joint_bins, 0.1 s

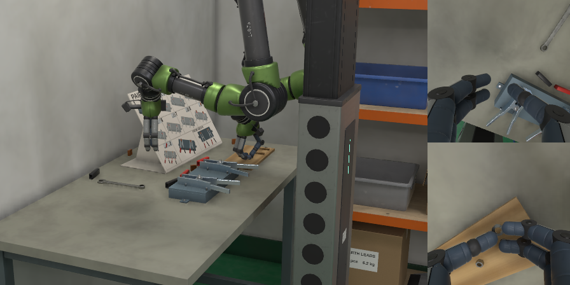R joints 1 -24 98 -40 -97 -58, 232 -304 834, -5 -9 -99, 48 87 -10, 2, tips 0 -10 130, 12 12 131, -12 7 130. L joints -2 -18 121 36 -84 118, 373 147 988, 0 0 -100, 40 -92 0, 22, tips 0 21 146, 12 -19 147, -12 -19 146. Torso joints 798. Base. Camera -558 1832 1549, 38 -88 -28, -92 -40 0

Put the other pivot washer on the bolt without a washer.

128 128 128 128 128 128 1 128 128 128 128 128 128 128 128 128 128 128 128 128 128 128 45 128 128 128 128 128 128 128 128 128 128 128 128 128
